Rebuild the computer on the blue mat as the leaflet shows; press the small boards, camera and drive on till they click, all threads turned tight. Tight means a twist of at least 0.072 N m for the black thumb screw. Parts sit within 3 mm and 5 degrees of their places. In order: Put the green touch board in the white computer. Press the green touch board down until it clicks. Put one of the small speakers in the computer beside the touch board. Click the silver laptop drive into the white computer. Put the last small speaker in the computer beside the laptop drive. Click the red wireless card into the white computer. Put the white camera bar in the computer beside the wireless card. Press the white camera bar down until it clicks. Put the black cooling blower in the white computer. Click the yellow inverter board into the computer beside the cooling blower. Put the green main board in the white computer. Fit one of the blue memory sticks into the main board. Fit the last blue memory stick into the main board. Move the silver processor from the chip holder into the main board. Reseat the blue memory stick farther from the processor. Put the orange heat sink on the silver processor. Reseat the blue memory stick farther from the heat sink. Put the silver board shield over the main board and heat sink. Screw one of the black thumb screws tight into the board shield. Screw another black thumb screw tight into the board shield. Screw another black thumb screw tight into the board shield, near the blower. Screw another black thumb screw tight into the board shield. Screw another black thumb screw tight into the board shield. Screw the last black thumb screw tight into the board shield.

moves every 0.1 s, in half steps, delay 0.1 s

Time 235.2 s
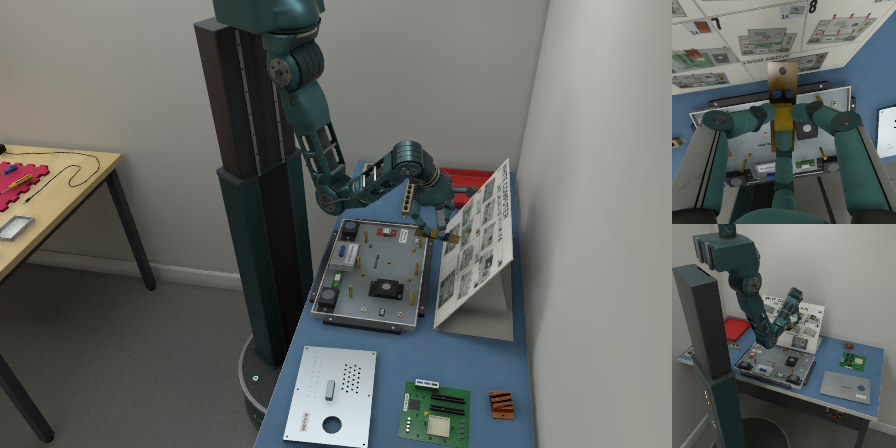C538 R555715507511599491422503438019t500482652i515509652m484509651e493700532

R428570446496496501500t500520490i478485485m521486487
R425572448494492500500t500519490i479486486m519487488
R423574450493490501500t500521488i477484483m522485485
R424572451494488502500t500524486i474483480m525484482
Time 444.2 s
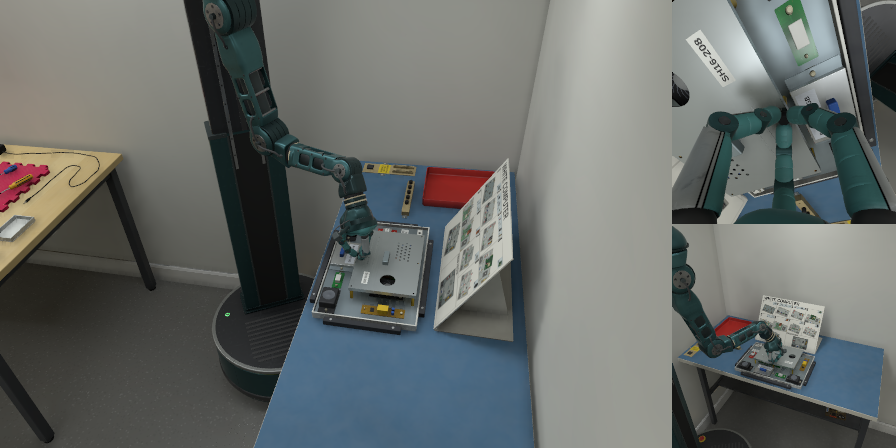C538 R508746527500600501472499596008t500488651i510506651m489506650e449682581

R502500501499622502500
R502498501499624502500
R502498501501624503500
R502498501502622501500t500507497i490494495m508495496
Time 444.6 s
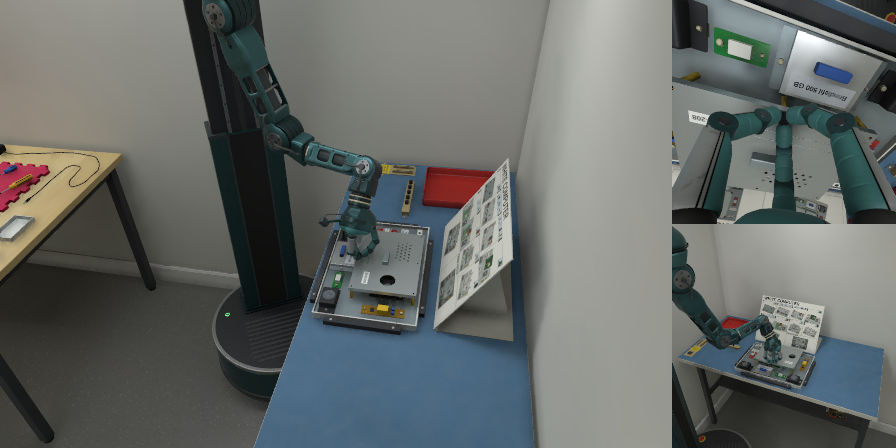C538 R508746527501600500553500585008t500488651i510506650m489506650e461678575

R500498500502622501500t500503499i497498498m503498499
R500498500502614501500t500499500i501500500m499500500
R500498500501576503500m499501500
R500498500502532501500t500498500i501501500m498501500
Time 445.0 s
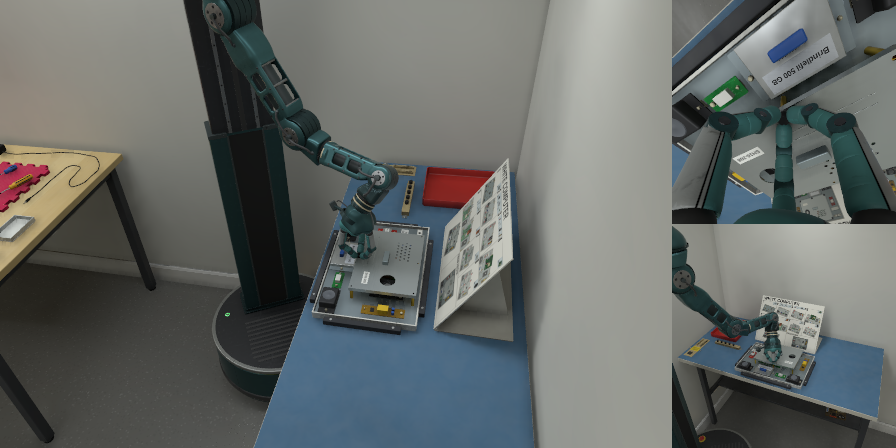C538 R508746527501600499598499517010t500487651i511506651m489507651e472669566

R500500500502506501500t500498500i502501500m498501500
hold
Rm500500499
R500500500500492500500t500498500i503501500m499501500
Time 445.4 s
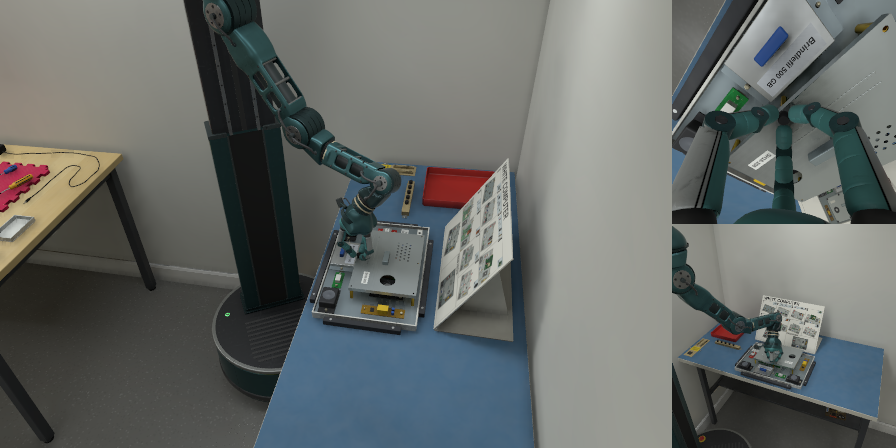C538 R508746527500600500600500503014t500484651i513507651m487508651e474667563

R500500500501452498500t500497501i503502501m497501502
R502500501501408498500t500496501i503502501
R499500502500382500500m497502502
R497500501497378501500i502501501
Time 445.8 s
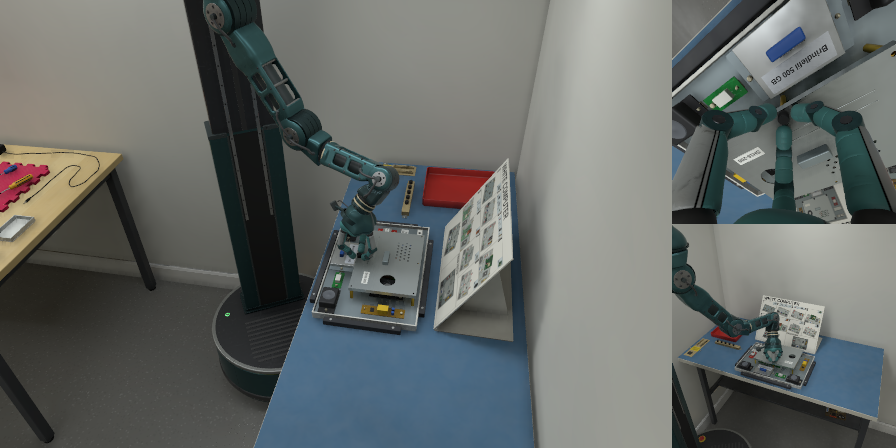C538 R508746527501600501594499534019t500482652i515509651m485509652e471671567

R497500501498378499500
R499502502500378500500m498501500
R500502500500378500500
R500502500499380497500
